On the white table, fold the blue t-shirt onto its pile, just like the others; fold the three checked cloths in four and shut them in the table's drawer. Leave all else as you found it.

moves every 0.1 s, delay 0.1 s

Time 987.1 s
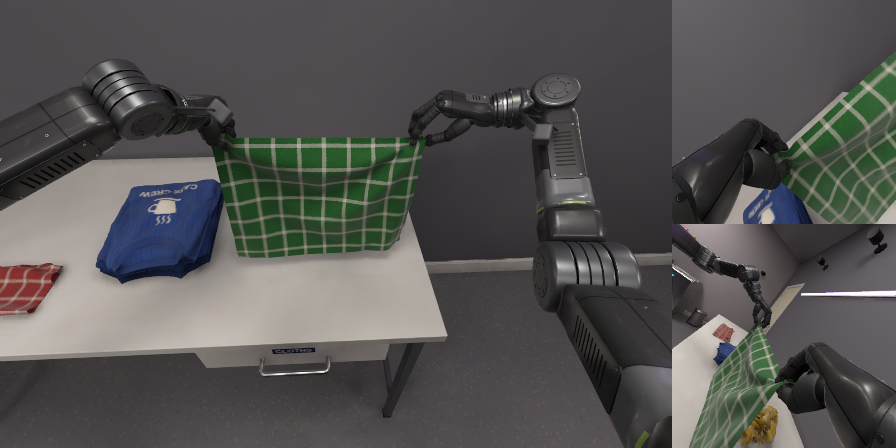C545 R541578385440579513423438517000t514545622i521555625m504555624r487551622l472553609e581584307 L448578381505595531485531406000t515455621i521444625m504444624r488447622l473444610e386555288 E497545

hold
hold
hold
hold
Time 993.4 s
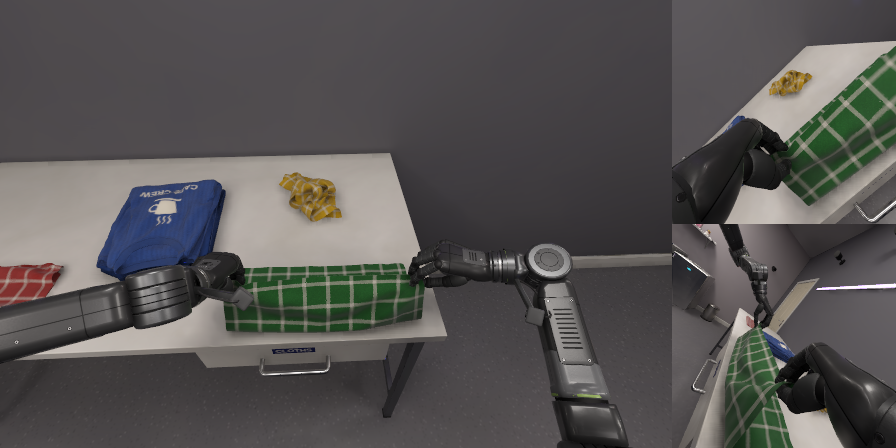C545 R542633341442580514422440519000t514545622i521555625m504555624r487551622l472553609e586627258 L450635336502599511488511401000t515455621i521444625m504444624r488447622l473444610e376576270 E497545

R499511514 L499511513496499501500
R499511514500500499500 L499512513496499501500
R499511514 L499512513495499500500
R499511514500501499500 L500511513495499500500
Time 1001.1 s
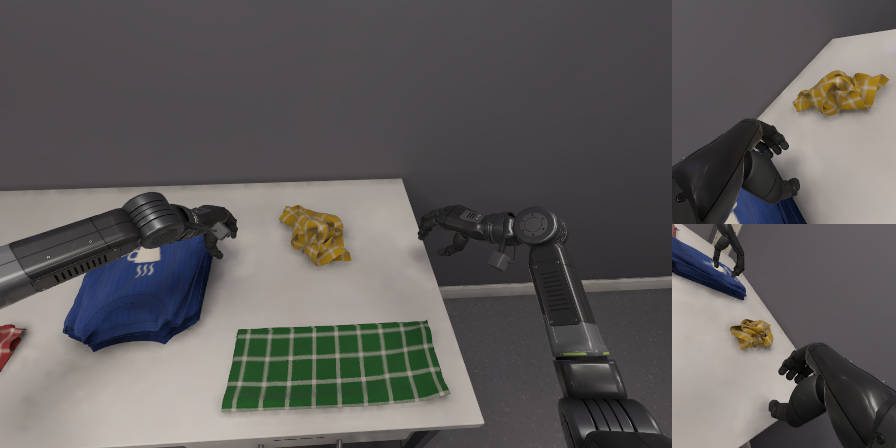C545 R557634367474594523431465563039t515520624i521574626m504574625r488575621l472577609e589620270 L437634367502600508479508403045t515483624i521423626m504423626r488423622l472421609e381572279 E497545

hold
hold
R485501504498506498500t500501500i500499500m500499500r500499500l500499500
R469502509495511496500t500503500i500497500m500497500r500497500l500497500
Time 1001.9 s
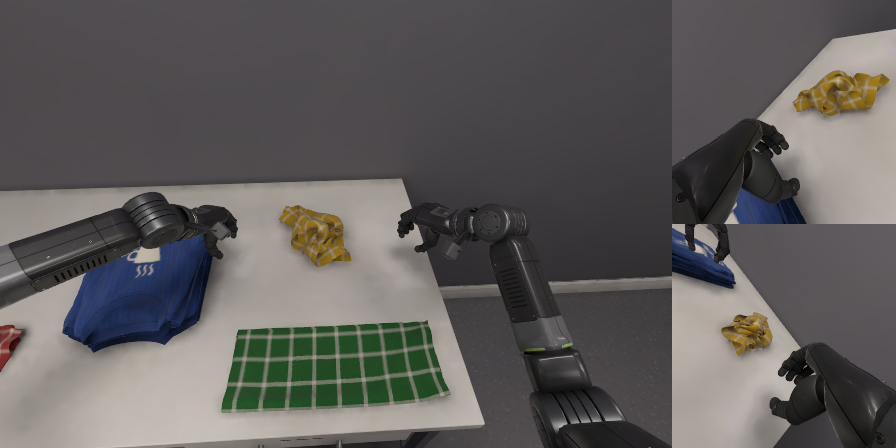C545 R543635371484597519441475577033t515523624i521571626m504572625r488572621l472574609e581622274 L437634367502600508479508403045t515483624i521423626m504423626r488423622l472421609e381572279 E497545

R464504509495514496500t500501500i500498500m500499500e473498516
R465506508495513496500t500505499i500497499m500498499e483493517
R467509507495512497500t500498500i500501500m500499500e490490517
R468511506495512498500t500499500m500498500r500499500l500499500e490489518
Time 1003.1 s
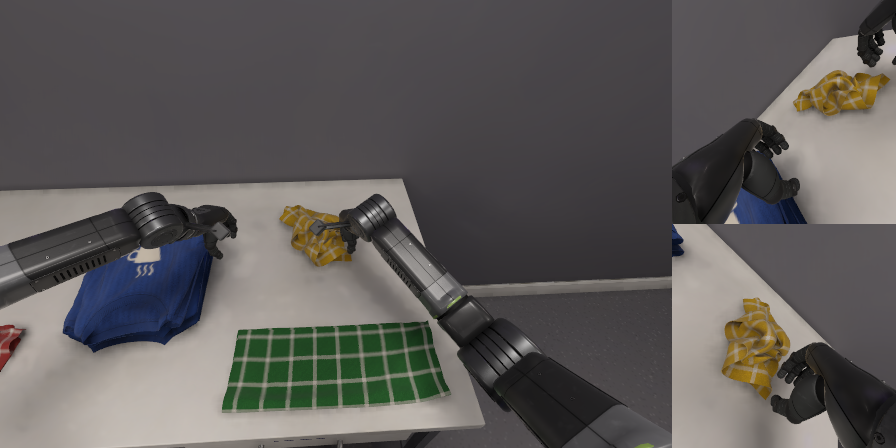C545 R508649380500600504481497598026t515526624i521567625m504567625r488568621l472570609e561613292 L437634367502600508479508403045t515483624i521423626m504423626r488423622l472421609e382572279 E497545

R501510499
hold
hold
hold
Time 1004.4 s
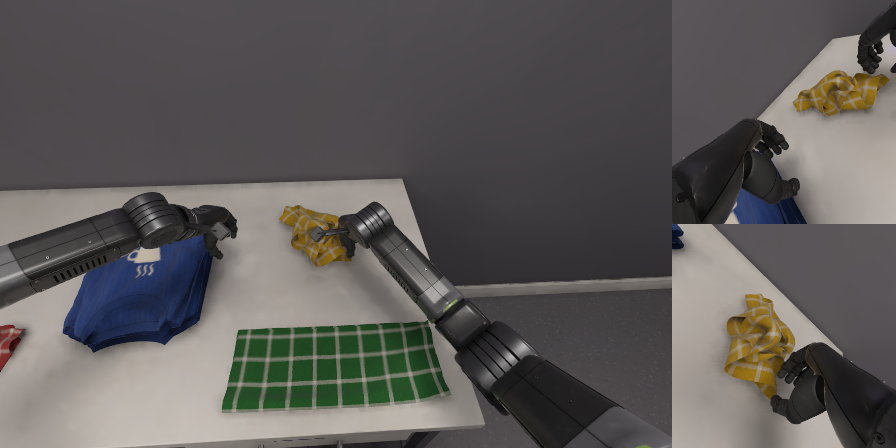C545 R508653380500600504481496598026t515526624i521568625m504567625r488568621l472570609e560614291 L437634367502600508479508403045t515483624i521423626m504423626r488423622l472421609e382572279 E497545

R500514498
R501511500
R501510500
R501509499
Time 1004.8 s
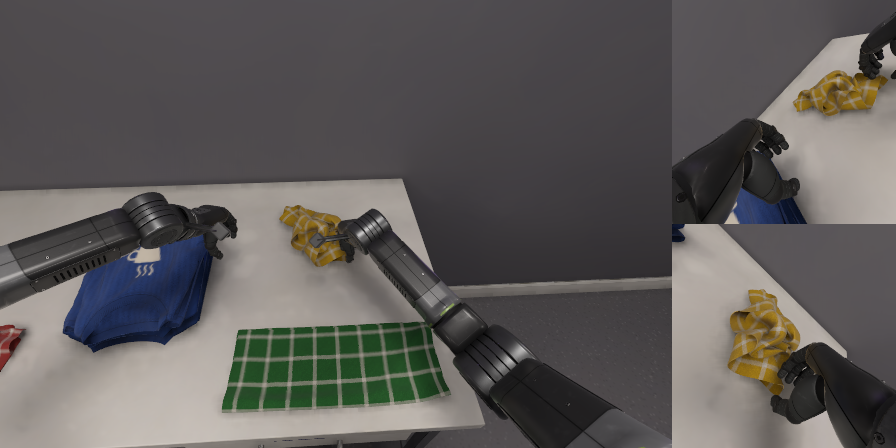C545 R508658380500600504481496598026t515526624i521568625m504567625r488568621l472570609e559615290 L437634367502600508479508403045t515483624i521423626m504423626r488423622l472421609e382572279 E497545

R500508499
R501506499
R501503499
hold
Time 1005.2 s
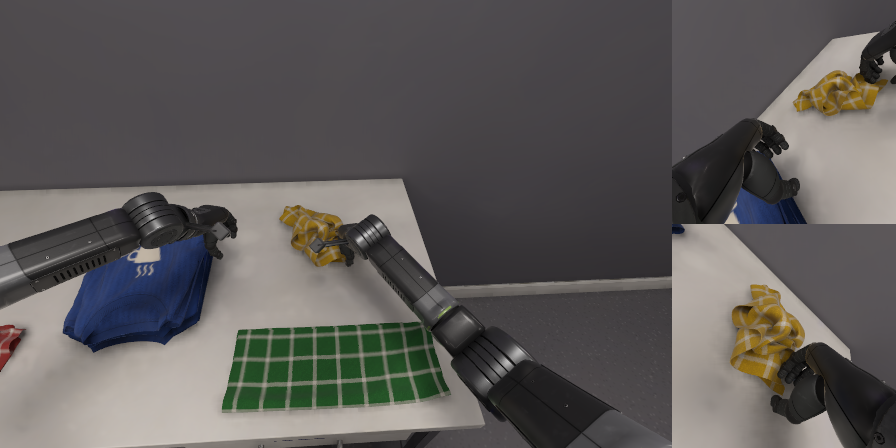C545 R508661380500600504481496598026t515526624i521568625m504567625r488568621l472570609e558616290 L437634367502600508479508403045t515483624i521423626m504423626r488423622l472421609e382572279 E497545

hold
hold
Rr500496500l501496500
Rt500505499i500497499m500499500r500494500l501494500
R500500499t500501500i500498500m500498500r500499500l500499500
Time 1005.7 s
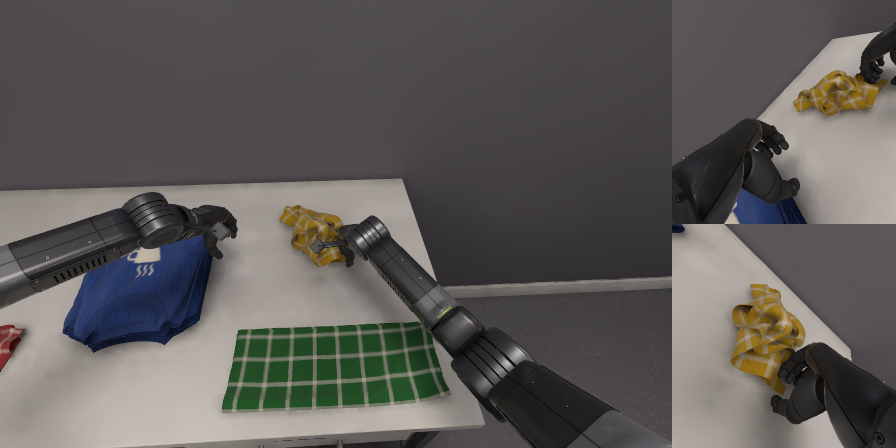C545 R508662380500600504481496598026t515526624i521567625m504567625r488566621l472568609e558616289 L437634367502600508479508403045t515483624i521423626m504423626r488423622l472421609e382572279 E497545

Rt500502500m500499500r500497500l500497500
Rt501508498i500496499m500498499
Rt500499500i500499500m500500501r499500500l500499500
Rt500503500i500498500m500499500r500498500l500498500
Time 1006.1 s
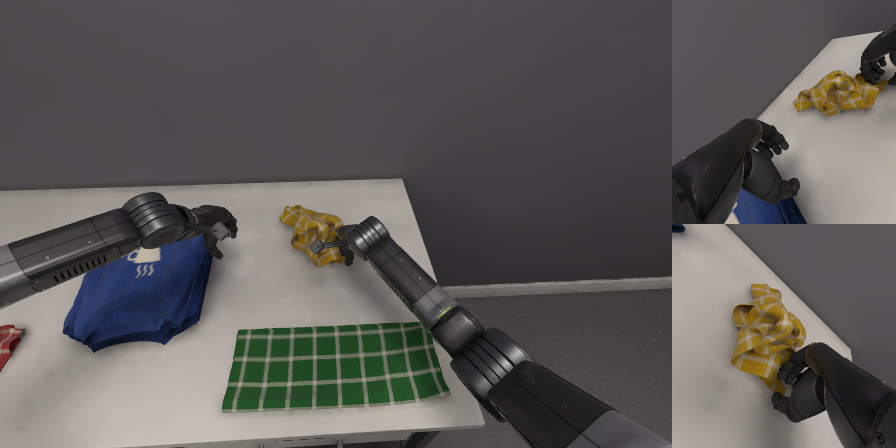C545 R508662380500600504481496598017t516532623i521564625m504565625r488562621l473564609e558616289 L437634367502600508479508403045t515483624i521423626m504423626r488423622l472421609e382572279 E497545

Rt499497502i500501501r500501500l500502500
Rt500502500i500499500r500497500l500498500
Rt501509498i500495499m500496500r500497500l500497500
Rt500499500i500499500m500500501r500499500l500499500
Rt500502500i500499500m500500499r500499500l500498500
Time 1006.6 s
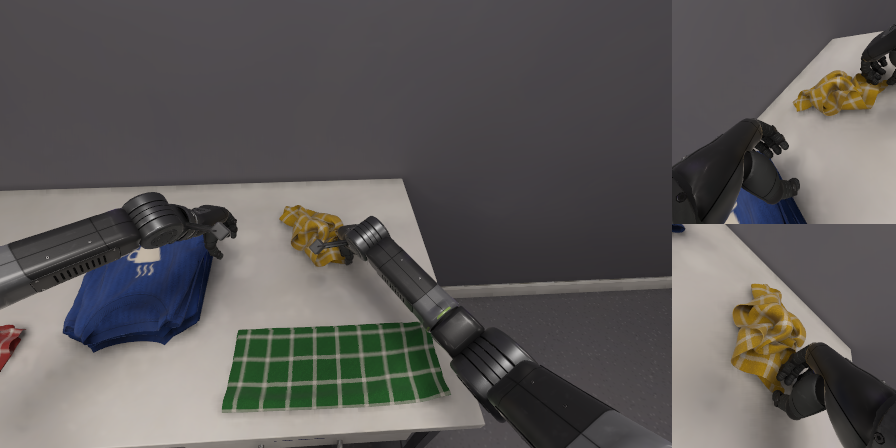C545 R508662380500600504481496598012t516536623i521561625m504563625r488560622l472562609e558616289 L437634367502600508479508403045t515483624i521423626m504423626r488423622l472421609e382572279 E497545

Rt499496501m500499500r500502500l500502500
Rt500503500i500498500r500497500l500497500
Rt499499501i500499501m500499501r500499500l501500500
Rt500501500i499500500r500498500l500498500
R501499500t500507498i500496499m500497499r500497500l500497500
Rt500500501i500499500m500497500r500501500l500501500
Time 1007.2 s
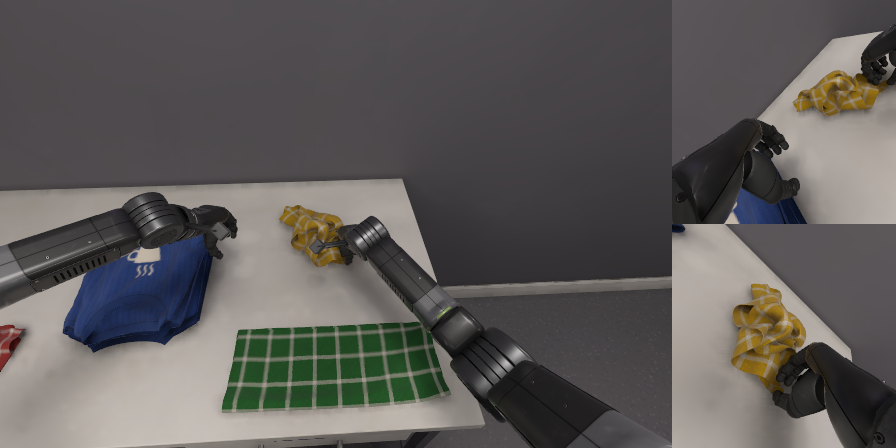C545 R508662380500600504481496598013t515534624i521561626m504562626r488559622l473561609e558616289 L437634367502600508479508403045t515483624i521423626m504423626r488423622l472421609e382572279 E497545

Rt500498501i500501500m500499500r500499500l500499500
Rt500502500i500499500m500499500r500497500l500497500
Rt500502500i500498500m500498500r500498500l500498500
R501500499t500503499i500499500m500499500r500498500l500498500
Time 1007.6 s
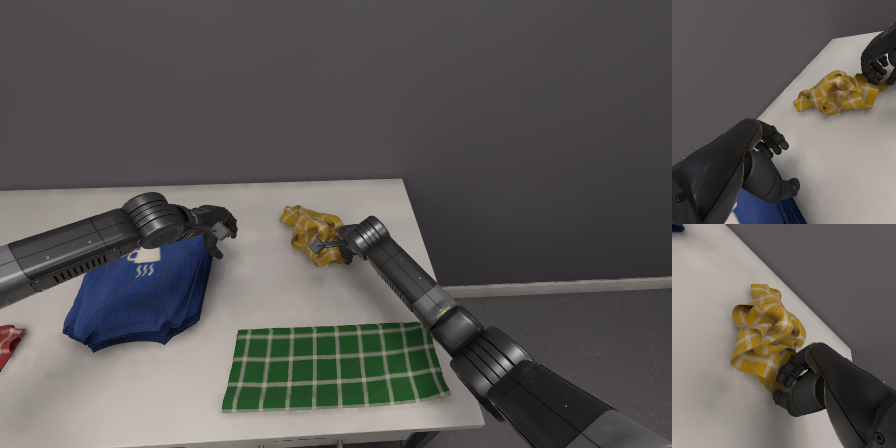C545 R508662380500600504481496598010t515535624i521560625m504560625r488557622l472559609e558616290 L437634367502600508479508403045t515483624i521423626m504423626r488423622l472421609e382572279 E497545

Rt501508497i500496498m500497499r500498500l500498500
Rt499500500i500499500m500499500r500499500l500499500
Rt500504499i500498500m500499500r500498500l500498500
Rt501508497i500495499m500498499
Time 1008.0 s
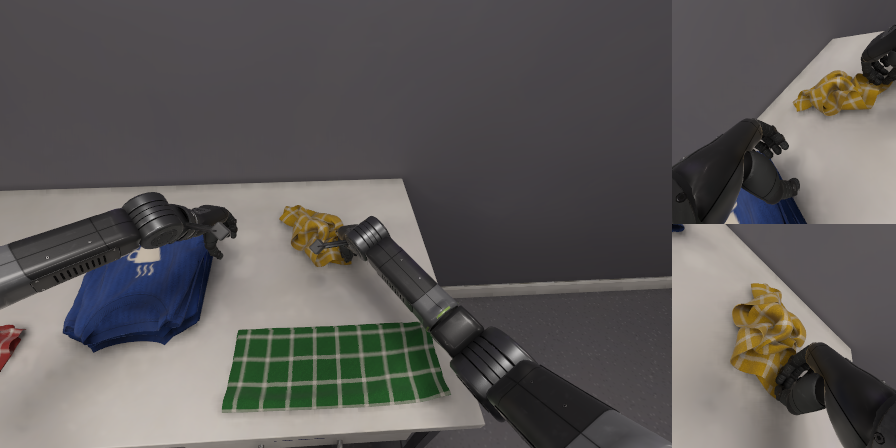C545 R508662380500600504481496598000t516542623i521556624m504557625r488555622l472557609e558616290 L437634367502600508479508403045t515483624i521423626m504423626r488423622l472421609e382572279 E497545

Rt502513495i500493497m500496498
Rt500495501i500501500m500501500r500501500l500501500
Rt500498501i500499500m500501501r500499500l500499500
Rt499496503i500498501m500498502r500495500l500494500
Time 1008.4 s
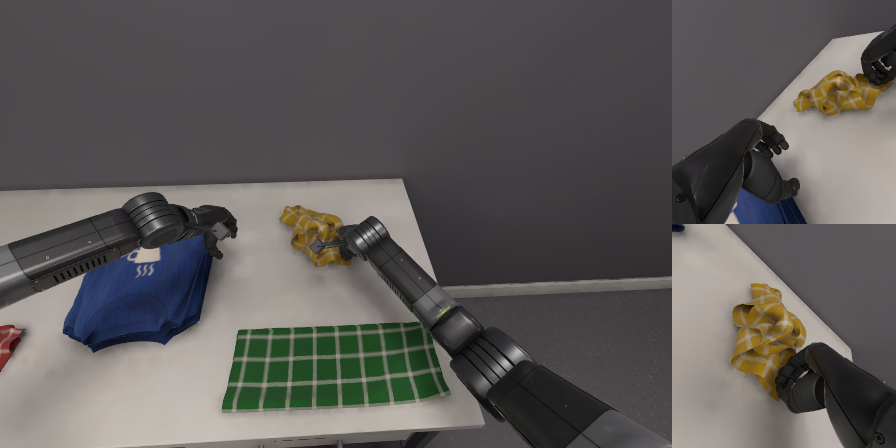C545 R508662380500600504481496598000t516545621i521555624m504555624r487554622l472556609e558616289 L437634367502600508479508403045t515483624i521423626m504423626r488423622l472421609e382572279 E497545

hold
Rt500501501i500496500m500495500r500495500l501495500
Rt500504500i500495500m500494499
Rt500505500i500495500m500494500
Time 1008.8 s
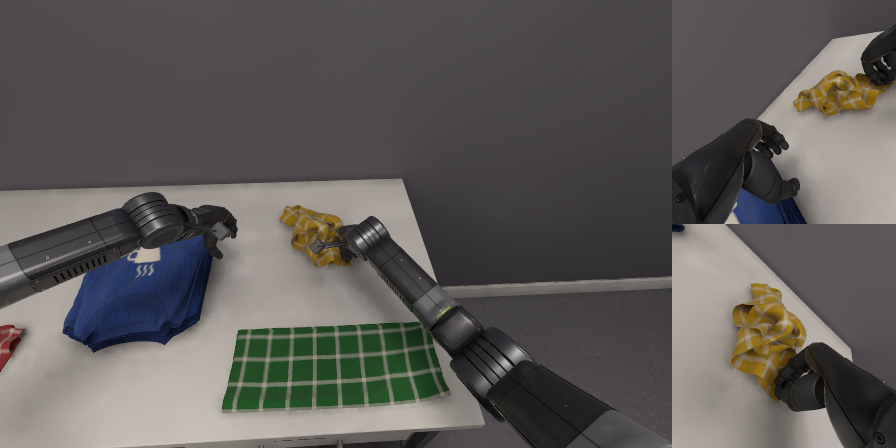C545 R508662380500600504481496598000t515541624i521553625m504553626r487549622l472550610e558616289 L437634367502600508479508403045t515483624i521423626m504423626r488423622l472421609e382572279 E497545

Rt500505500i500494499m500495500
Rt501505499m500499500
Rt501512496i499492497m500497498
Rt502518493i498489496m501495497
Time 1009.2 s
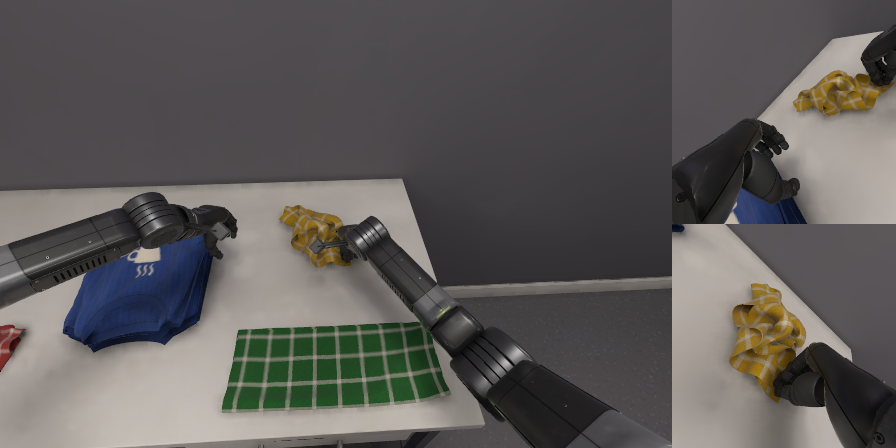C545 R508662380500600504481496598000t515542625i522550626m504549626r487547622l473549610e558616290 L437634367502600508479508403045t515483624i521423626m504423626r488423622l472421609e382572279 E497545

R500499499t502519492i498489495
hold
Rm500494497
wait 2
R501496499
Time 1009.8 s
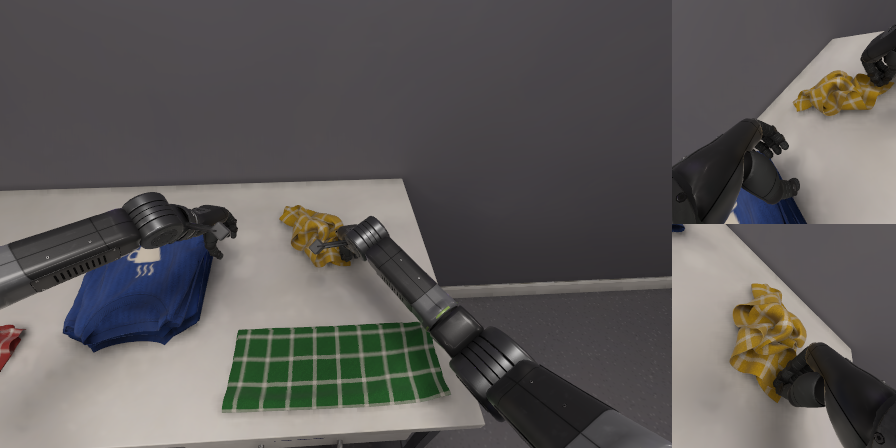C545 R508662380500600504481496598000t514545624i522550625m504549626r487547622l473549610e558616290 L437634367502600508479508403045t515483624i521423626m504423626r488423622l472421609e382572279 E497545

R501494499
R501493500t503511496i498492497m501497498r500502500l500502500
R501493500t502503499i499497499m500500499r500504500l499505500
R501492499t501494500i500505500m500507501r500510501l500507500
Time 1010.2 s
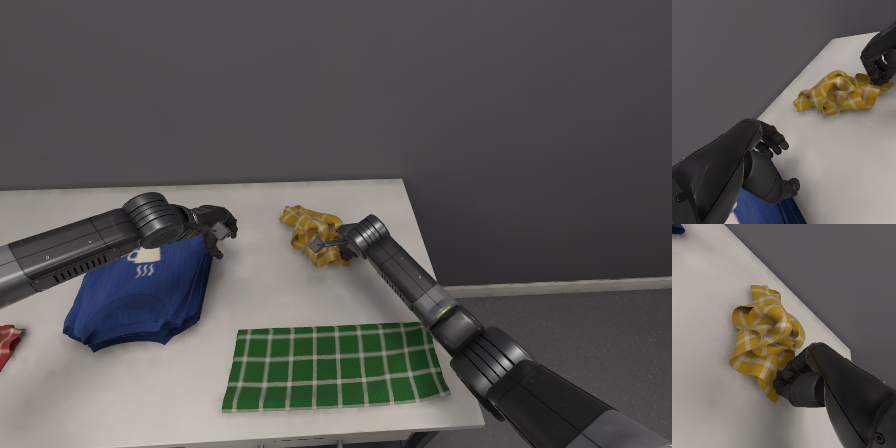C545 R508661380500600504481496598000t514545624i522551626m504549626r487548622l473549610e558615290 L437634367502600508479508403045t515483624i521423626m504423626r488423622l472421609e382572279 E497545

R501492498t501497500i499501499m500503499r500504500l500504500
R501493499t501493500i500506500m500506499r500507500l500507500
R501494499t501497500i500502500m500501499r500501499l500502500
R501493499t500493500i500506500m500507500r500506500l500506500
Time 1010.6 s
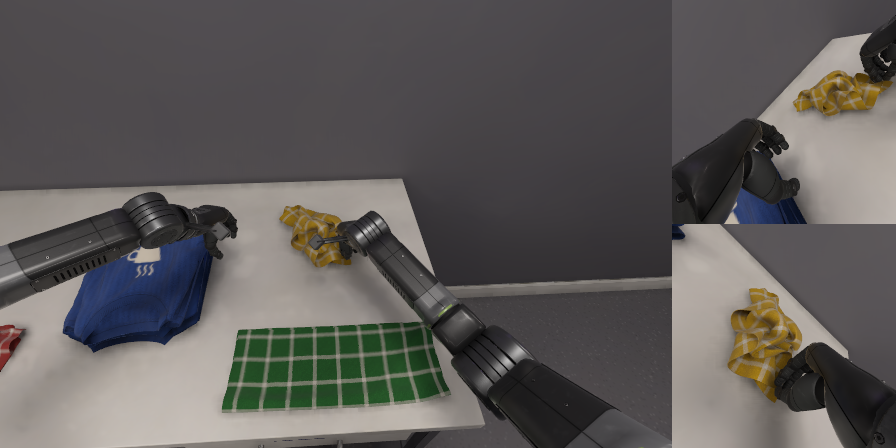C545 R508658380500600504481496598000t515540624i521554625m504554625r487555622l472556610e559615290 L437634367502600508479508403045t515483624i521423626m504423626r488423622l472421609e382572279 E497545

R501492499t500497500i500502500m500503500r500502500l500502500
R501492499t500493500i500507500m500507500r500507500l501506500
R501493498t500498500i500503500m500502500r500502500l500503500
R501493498t500493500i500507500m500507500r500507500l500507500
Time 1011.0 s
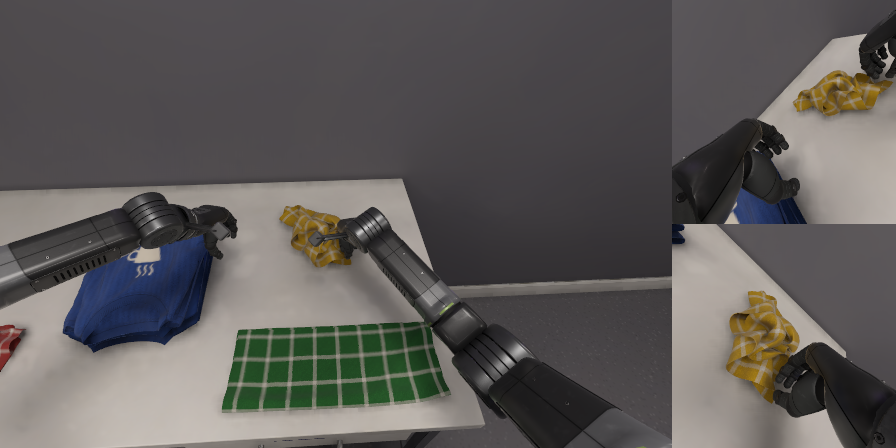C545 R508656380500600504481496598011t515534624i521559625m504560625r487560622l473562610e559615290 L437634367502600508479508403045t515483624i521423626m504423626r488423622l472421609e382572279 E497545

R501493499t500489500i500511500m500511500r500509500l500509500
Rr500510500l500509500
Rl500507499
hold
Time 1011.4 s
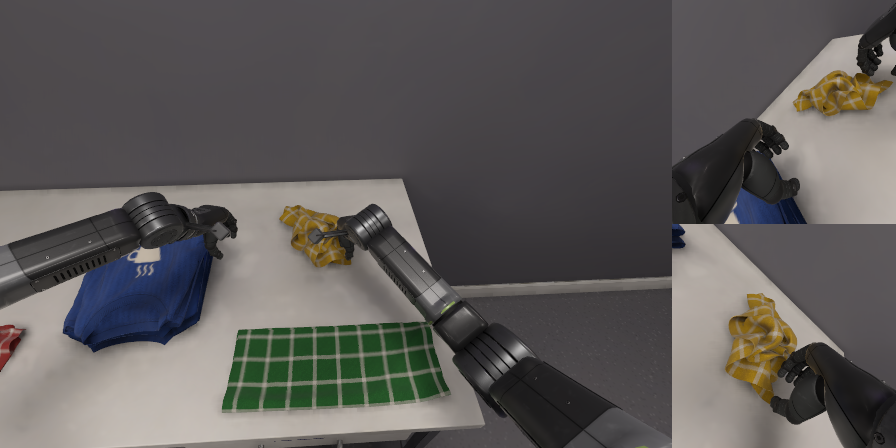C545 R507654380500600504481496598032t515523624i521571625m504571625r487570622l473572610e559615291 L437634367502600508479508403045t515483624i521423626m504423626r488423622l472421609e382572279 E497545

hold
hold
R501500498500507500500
R502502498499513500500t500499500i500501500m500501500r500501500
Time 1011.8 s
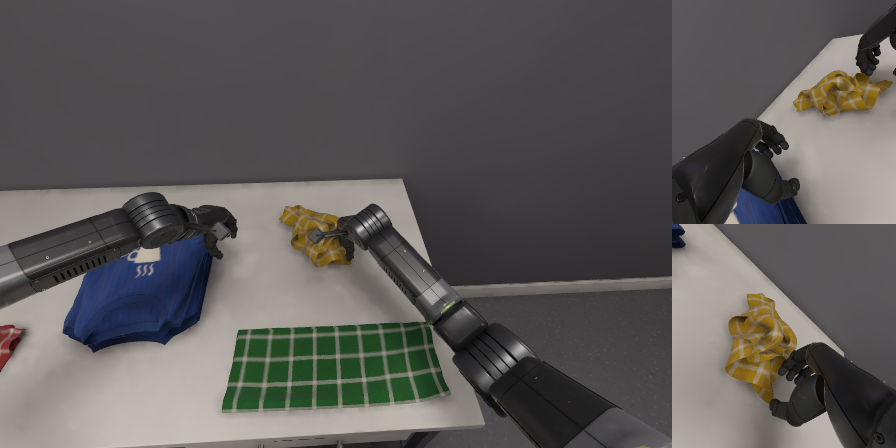C545 R508654380500600504481496598036t515521624i521572625m504572625r487573622l472575609e559615291 L437634367502600508479508403045t515483624i521423626m504423626r488423622l472421609e382572279 E497545

R502503498499516501500
R503503498500517500500l500501500
R502503497500517500500
R502503497500517500500t500499500m500501500r500501500
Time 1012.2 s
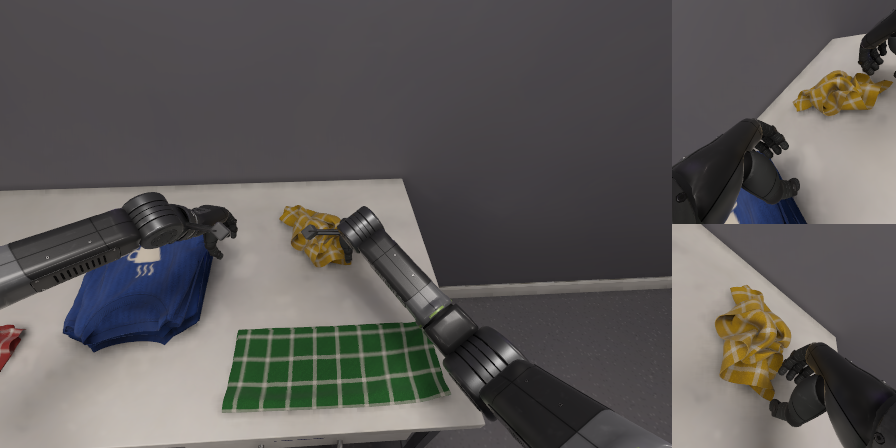C545 R508655380500600503501497600038t515521624i521573625m504573625r487574622l472575609e555616290 L437634367502600508479508403045t515483624i521423626m504423626r488423622l472421609e382572279 E497545

R503503498499516500500
R503503498499516500500i500501500l500501500e488496503
R502503499500516500500e492494506
R502505499500514500500e495493507
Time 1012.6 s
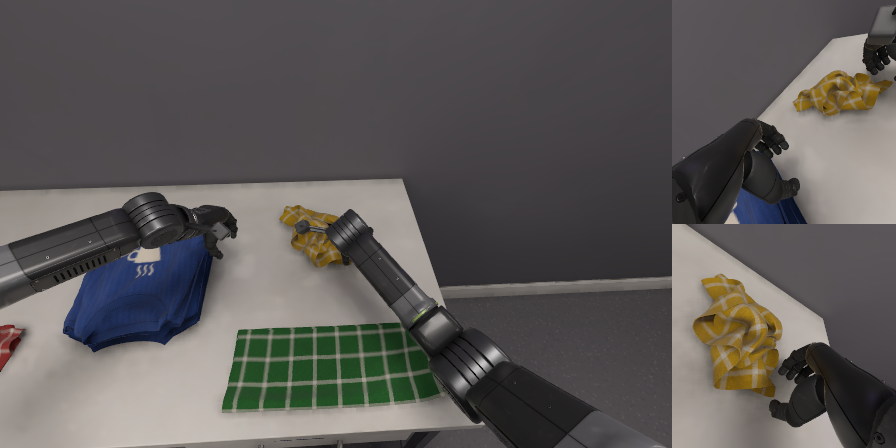C545 R509657379500600502524498597039t514520624i521574625m504574625r487575622l472576609e549615289 L437634367502600508479508403045t515483624i521423626m504423626r488423622l472421609e382572279 E497545

R502506499500509500500e498494506
R502507498e501496504
Re502498503
R501501499
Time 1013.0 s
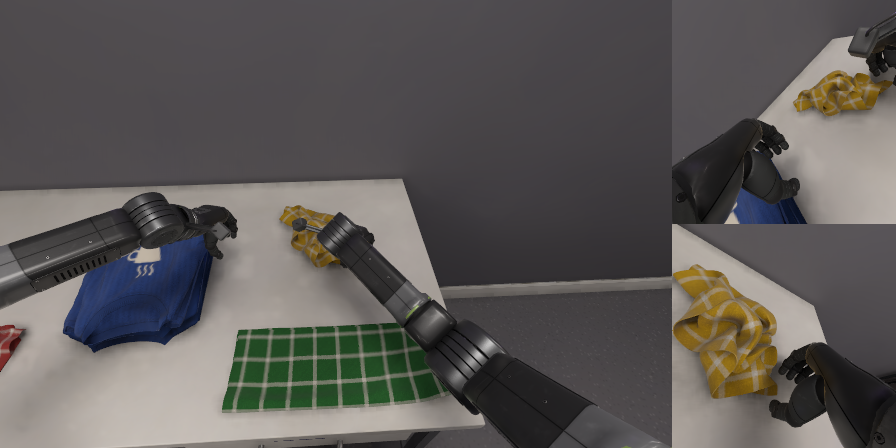C545 R509660379501600502538498593039t514520624i521574625m504574625r487575622l472577609e549614291 L437634367502600508479508403045t515483624i521423626m504423626r488423622l472421609e382572279 E497545

hold
hold
R501499499
R500500499t501502500i499499500r500498500l500498500
R498502499t501508499i499496500m500498500
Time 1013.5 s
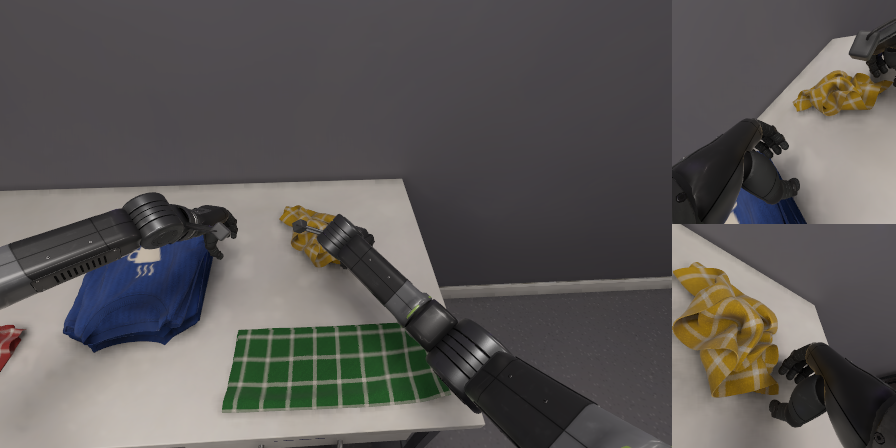C545 R509660379501600502537498593039t514520624i521574625m504574625r487575622l472577609e549613292 L437634367502600508479508403045t515483624i521423626m504423626r488423622l472421609e382572279 E497545

R496503500t501500500i500499500m500499500r500497500l500497500
R496503500t500504500i500497500m500498500
R498503499t500498500i500499500e500497504
R499504499t500503500i500497500e503496505
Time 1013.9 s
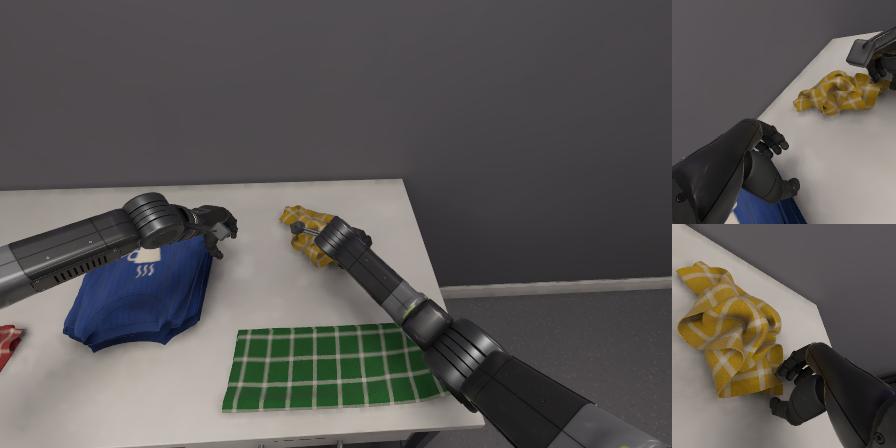C545 R508662379501600502537498593033t515524624i521571625m504573625r487572622l472574609e548613292 L437634367502600508479508403045t515483624i521423626m504423626r488423622l472421609e382572279 E497545

R501503499t500499500i501500500m500499500e503496505
Ri500501500
Rt500498500i500501500
hold
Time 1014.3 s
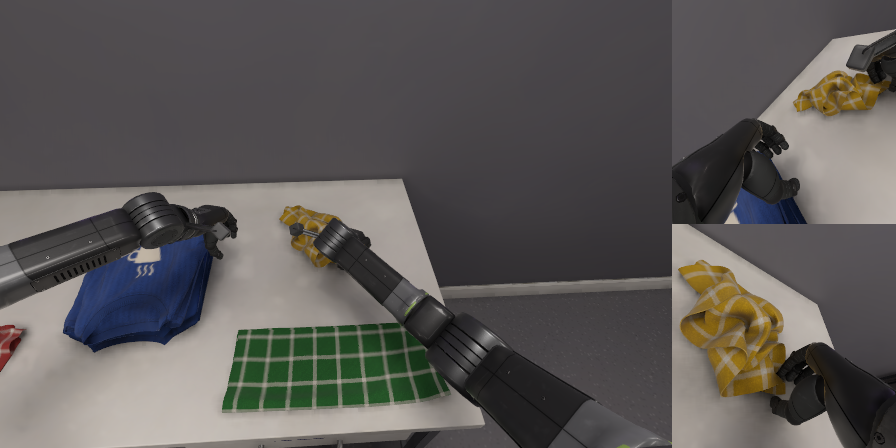C545 R507663379500600502537498593032t515524624i521571625m504571625r487571622l472574609e549612293 L437634367502600508479508403045t515483624i521423626m504423626r488423622l472421609e382572279 E497545

Rt499497501
Rt500500501i500498500m500498500r500498500l500498500
Rt500502500m500499500r500494500l500494500
R501501499t500508498i500495499m500498500r500494500l500494500
Rt501514496i500492498m500496499r500495500l500495500
R500500499t501511497m500497499
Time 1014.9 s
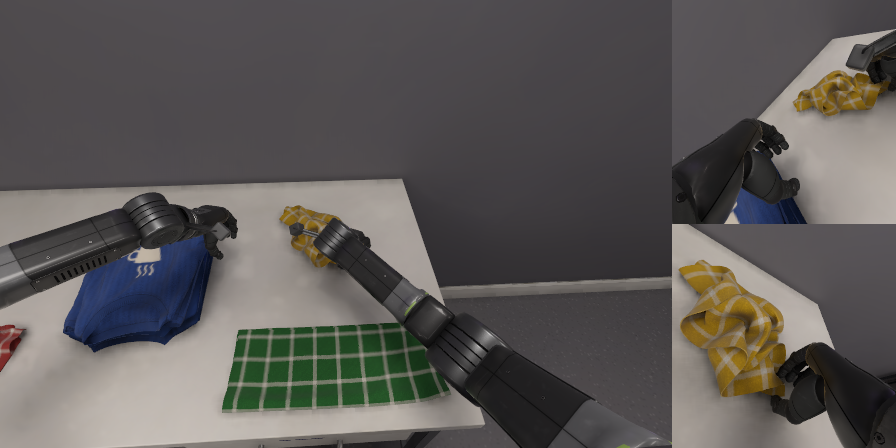C545 R507663379500600502537498593025t515528623i521567625m504569625r487566622l472568609e549612293 L437634367502600508479508403045t515483624i521423626m504423626r488423622l472421609e382572279 E497545

R500499499500500500500t501511497i500494499m500496499l500498500
Rr500499500
R500498499t500505499i500497500m500497500r500498500l500498500
Rt500503500i500497500m500497500r500497500l500497500
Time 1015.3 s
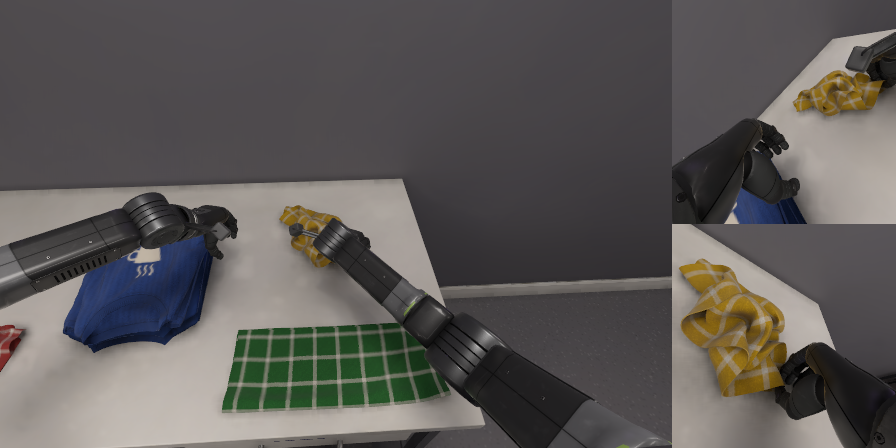C545 R507663379501600501537499593006t516541620i521560623m504565624r487564622l472565609e549612293 L437634367502600508479508403045t515483624i521423626m504423626r488423622l472421609e382572279 E497545

R500499500499500500500t500503500i500497499m500497500r500497500
R500499500t500503500i500497499m500497500r500497500l500497500
Rt500503500i500497500m500497500r500497500l500497500
R500499498t500503499i499496499
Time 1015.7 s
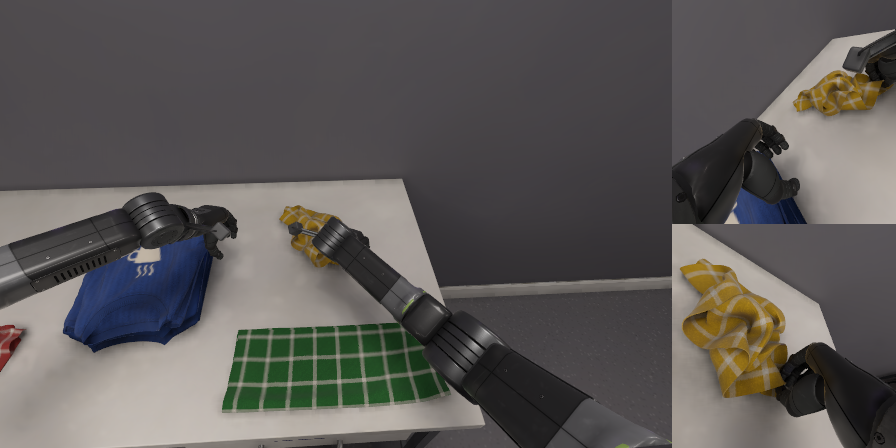C545 R506663379501600500537499593001t516544620i521558623m504561624r487560622l472562609e548611294 L437634367502600508479508403045t515483624i521423626m504423626r488423622l472421609e382572279 E497545

R500499498t500504499i499495499m500498500r500497500l501498500
Rt500505499i500495499m500498500l501498500e501498503
R500499499
R500499500t501506498i500494498m500498499r500498500l500498500
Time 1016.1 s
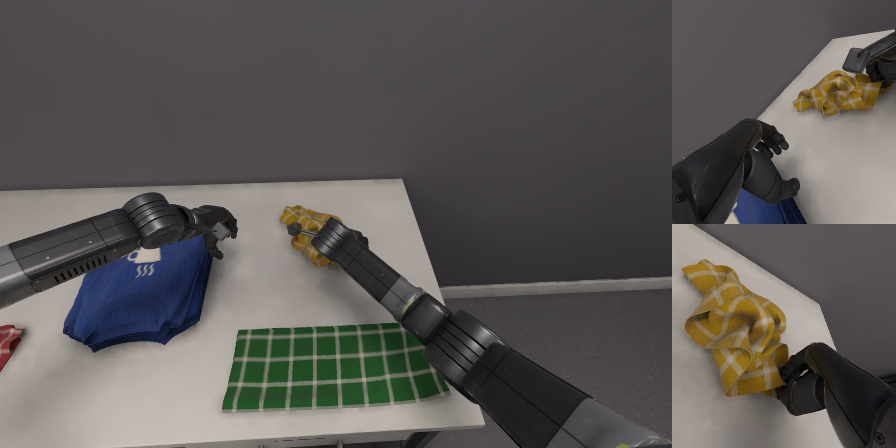C545 R506663379501600501537499593000t516544621i521557624m504559624r487557622l473559609e548611294 L437634367502600508479508403045t515483624i521423626m504423626r488423622l472421609e382572279 E497545

Rt501506498i499493498m500497500r500498500l500497500
R500499499
Rt500507498r500499500
Rt501508497i500492497m500498499r500498500l500499500
hold
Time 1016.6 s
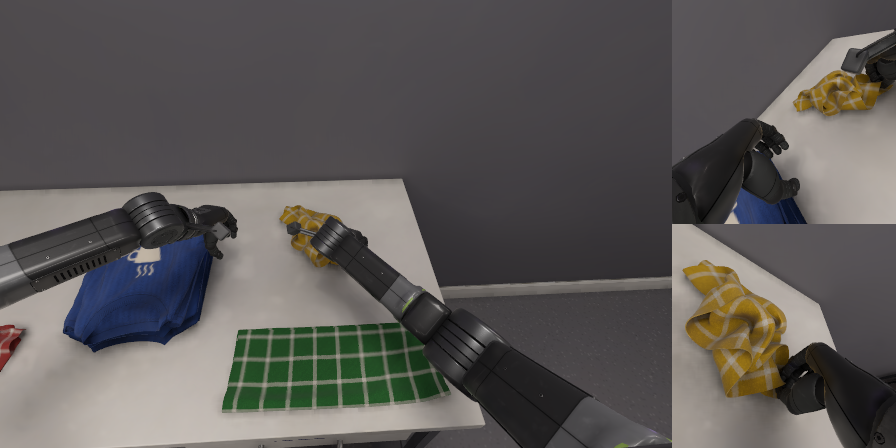C545 R506663379501600500537499593000t516545622i521557625m504556624r487554622l473556609e548611294 L437634367502600508479508403045t515483624i521423626m504423626r488423622l472421609e382572279 E497545

Rl500499500
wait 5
R501495499
R501491499
R501488499
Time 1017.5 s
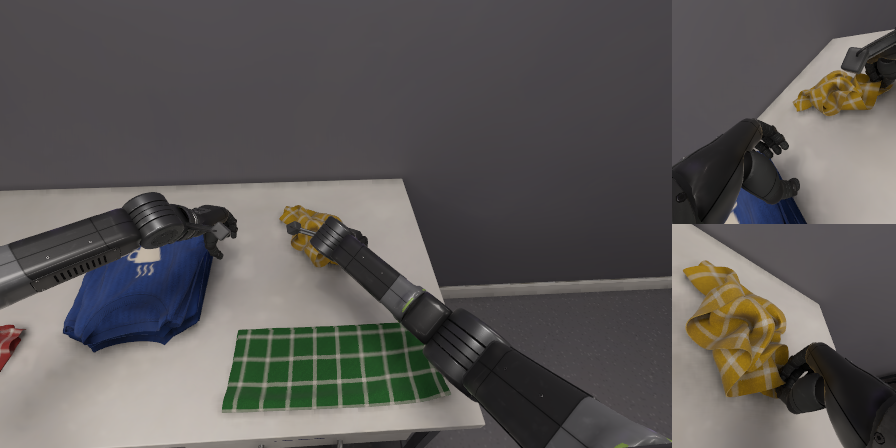C545 R506662379501600500537499593000t516545621i521557625m504555623r487553622l473555609e548611294 L437634367502600508479508403045t515483624i521423626m504423626r488423622l472421609e382572279 E497545

R501488499
R501486499500498501500
R501483498500496501500
R501479497500493500500
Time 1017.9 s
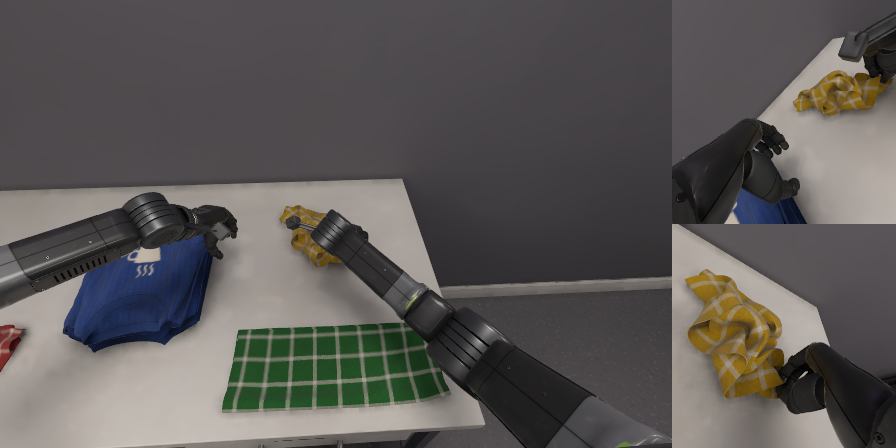C545 R506657379500600500536500593000t516545621i521557625m504555623r487553622l473555609e549610295 L437634367502600508479508403045t515483624i521423626m504423626r488423622l472421609e382572279 E497545

R500476496499491500500
R500475497500490500500
R500476497500491500500
R501484497500494500500
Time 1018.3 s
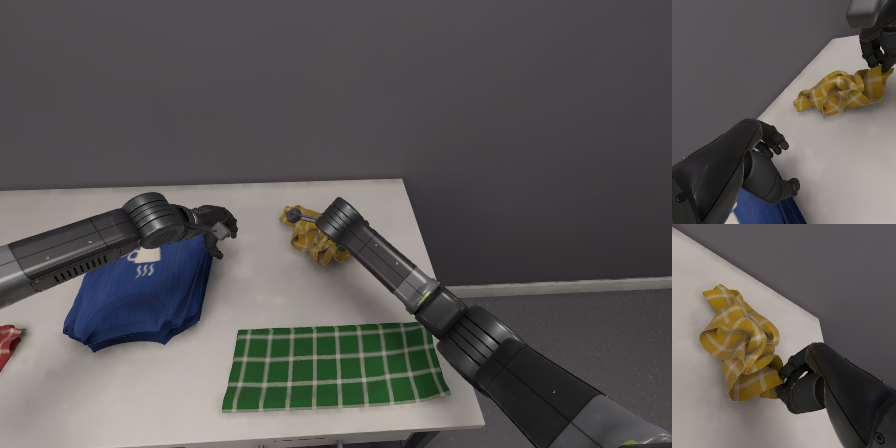C545 R505648377500600500524500597000t516545621i521557625m504555623r487553622l473555609e553610295 L437634367502600508479508403045t515483624i521423626m504423626r488423622l472421609e382572279 E497545

hold
hold
hold
hold
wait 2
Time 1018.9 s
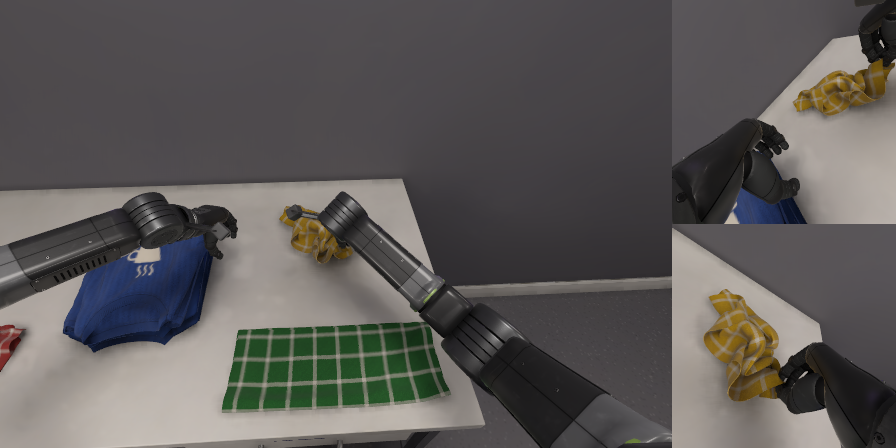C545 R506646377500600500521500598000t516545621i521557625m504555623r487553622l473555609e555610296 L437634367502600508479508403045t515483624i521423626m504423626r488423622l472421609e382572279 E497545

R501483499503496500500e508497503
R501467498506491500500e515496504
R502457498509489500500e518495504
R501459497508489500500e516495503
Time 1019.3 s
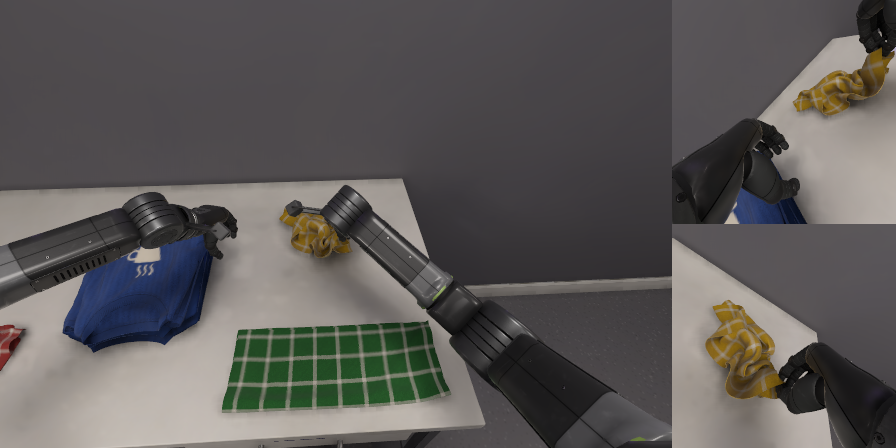C545 R505638377500600505513495599000t516545621i521557625m504555623r487553622l473555609e558609296 L437634367502600508479508403045t515483624i521423626m504423626r488423622l472421609e382572279 E497545

R501458497508489500500e515493505
R501458497508489500500
R501459497508489500500
R502458497508489500500
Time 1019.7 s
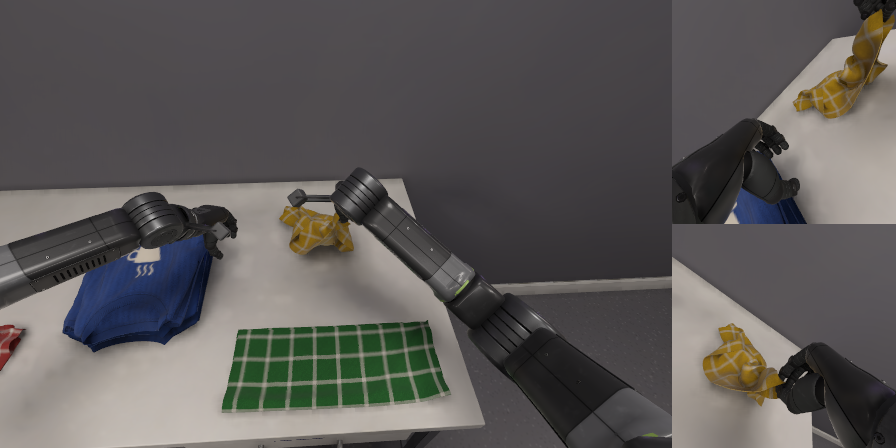C545 R505621377499598517498483598000t516545621i521557625m504555623r487553622l473555609e564606298 L437634367502600508479508403045t515483624i521423626m504423626r488423622l472421609e382572279 E497545

R502458497508490500500
R502458496508491501500
R502460495507492501500
R503459494507493502500
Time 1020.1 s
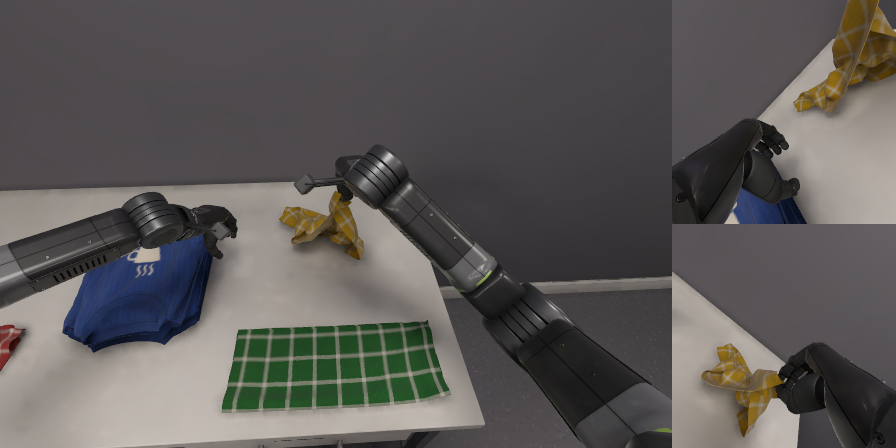C545 R505604376495596528485472595000t516545621i521557625m504555623r487553622l473555609e569603300 L437633367502600508479508403045t515483624i521423626m504423626r488423622l472421609e381572279 E497545

R503459493507493502500e511487506
R504459493507493502500
R504459494507493502500
R503460494506493502500
